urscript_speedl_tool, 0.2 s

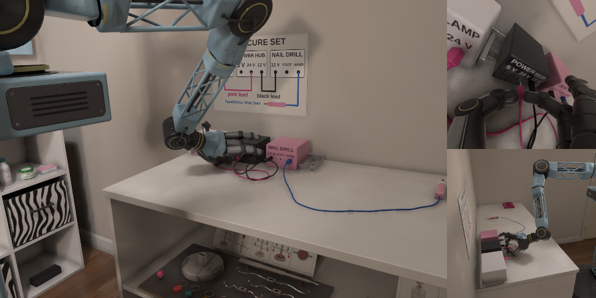R 42 381 1249, 73 46 50, 67 -59 -45, 6, tips 0 -17 158, 30 94 177, 0 13 161, -30 93 176. Base. Camera 420, -1 27 96, 100 4 0

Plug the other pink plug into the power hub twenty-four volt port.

speedl(in_tool([0.005, -0.002, 0.016, 0.06, 0.00, -0.01]), a=5)
rq_move(255)
set_thumb([0.000, 0.000, 0.000])
set_index([0.000, 0.000, 0.000])
set_middle([0.000, 0.000, 0.000])
set_ring([0.000, 0.000, 0.000])
set_base([0.000, 0.000, 0.00])
